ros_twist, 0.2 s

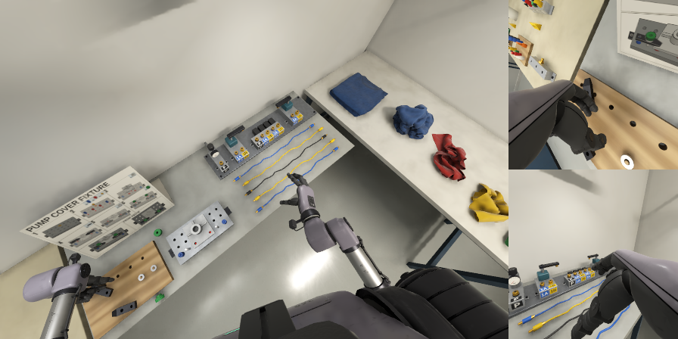R 342 -196 1090, 57 32 -75, 75 -57 33, 96, tips 15 -12 123, 26 105 124, 5 106 125, -16 106 122, -40 102 103. L 224 619 947, -25 -47 -85, 12 -88 46, 42, tips 15 -18 124, 23 -75 125, 5 -76 125, -11 -40 66, -27 -38 60. Base. Camera 213 -17 1765, 35 -11 -93, -30 -95 0

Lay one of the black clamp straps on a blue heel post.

right_twist: {linear: {x: 0.000, y: 0.000, z: 0.000}, angular: {x: 0.00, y: 0.00, z: 0.00}}
right_gripper: {position: 0.096}
right_thumb: {thumb_x: 0.000, thumb_y: 0.000, thumb_z: 0.000}
right_index: {index_x: 0.000, index_y: 0.000, index_z: 0.000}
right_middle: {middle_x: 0.000, middle_y: 0.000, middle_z: 0.000}
right_ring: {ring_x: 0.000, ring_y: 0.000, ring_z: 0.000}
right_little: {little_x: 0.000, little_y: 0.000, little_z: 0.000}
left_twist: {linear: {x: -0.018, y: 0.044, z: -0.010}, angular: {x: 0.33, y: 0.05, z: 0.62}}
left_gripper: {position: 0.042}
left_thumb: {thumb_x: 0.000, thumb_y: 0.000, thumb_z: 0.000}
left_index: {index_x: 0.000, index_y: 0.000, index_z: 0.000}
left_middle: {middle_x: 0.000, middle_y: 0.000, middle_z: 0.000}
left_ring: {ring_x: 0.000, ring_y: 0.000, ring_z: 0.000}
left_little: {little_x: 0.000, little_y: 0.000, little_z: 0.000}
cmd_vel: {linear: {x: 0.000, y: 0.000}, angular: {z: 0.00}}
